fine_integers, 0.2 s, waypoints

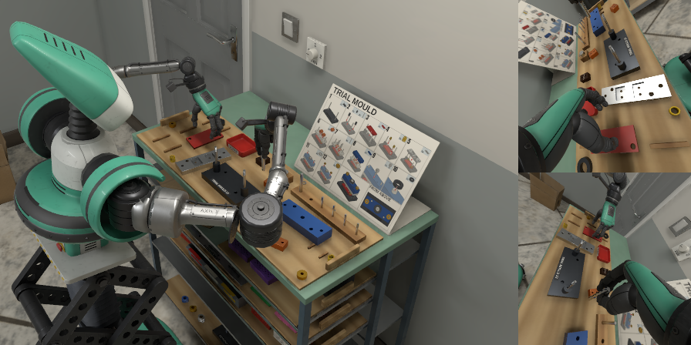R 510 -112 187, 1 1 -100, 36 93 1, 1, tips 15 37 124, 24 56 126, 7 50 125, -10 41 61, -22 40 55. L 523 229 87, -7 18 -98, -30 94 19, 64, tips 15 -8 124, 24 -87 126, 7 -86 126, -10 -40 66, -21 -39 59. Base. Camera -306 -1141 1121, 49 63 -61, 79 -61 0
51048,-11158,18660,5787,30815,158,118,1513,3662,12393,2357,5551,12573,667,5010,12479,-974,4114,6086,-2170,4015,5538,52293,22882,8749,4756,-30538,-2856,6381,1463,-753,12441,2415,-8653,12568,675,-8614,12562,-993,-3982,6596,-2107,-3894,5945,0,0,0

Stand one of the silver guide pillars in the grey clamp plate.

47502,-7604,19819,3159,31254,126,48,1528,4098,12257,2320,5201,12448,657,4896,12427,-978,4113,6101,-2148,4016,5538,53418,26010,7632,947,-31104,-3718,6399,1467,-748,12441,2414,-8670,12568,674,-8631,12565,-999,-3979,6584,-2081,-3887,5950,-1,1,0
